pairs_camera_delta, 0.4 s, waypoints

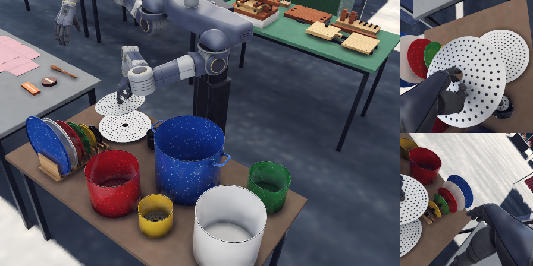R -585 -444 1775, -1 67 74, -29 71 -65, 96, tips 15 -12 123, 21 106 124, 4 106 125, -13 107 122, -28 104 102. L -311 -163 1832, 45 75 49, 89 -34 -31, 30, tips 23 -76 100, 24 -131 109, 4 -110 124, -10 -38 59, -21 -37 54. Base. Camera 1345, 5 -77 -64

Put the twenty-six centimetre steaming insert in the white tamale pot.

R: position x=+0 y=+0 z=+0 rotation rx=+0.0 ry=+0.0 rz=+0.0 | L: position x=+25 y=+34 z=-94 rotation rx=+0.2 ry=-4.0 rz=-2.9 grip=-1 thumb thumb_x=+0 thumb_y=-1 thumb_z=+0 index index_x=+10 index_y=-9 index_z=-9 middle middle_x=-6 middle_y=+11 middle_z=+3 ring ring_x=+0 ring_y=-1 ring_z=+0 little little_x=+1 little_y=+0 little_z=+0 | base forward=+0 left=+0 turn_left=+0.0
